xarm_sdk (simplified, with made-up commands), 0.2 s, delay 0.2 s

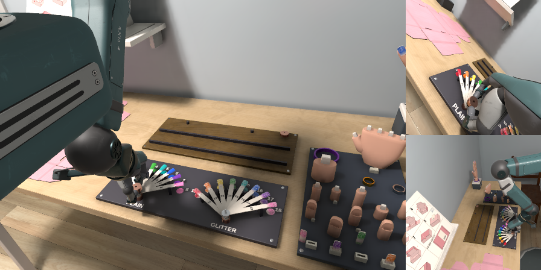R 309 69 832, 0 0 -100, 98 21 0, 11, tips 16 29 106, 18 64 108, 7 45 63. Base. Camera -45 -256 1273, 76 33 -56, 34 -93 -9
arm.set_servo_cartesian([308.7, 69.5, 831.6, 180.0, 0.0, 102.2])
arm.set_gripper_position(97)
arm.move_thumb(15.9, 28.6, 106.4)
arm.move_index(17.5, 64.3, 108.1)
arm.move_middle(6.6, 44.8, 63.0)
base.move(0.0, 0.0, 0.0)

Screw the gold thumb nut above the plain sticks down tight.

arm.set_servo_cartesian([309.0, 69.2, 830.9, 180.1, -0.1, 102.2])
arm.set_gripper_position(167)
arm.move_thumb(16.6, 22.8, 106.5)
arm.move_index(16.3, 70.0, 107.5)
arm.move_middle(6.6, 42.4, 71.9)
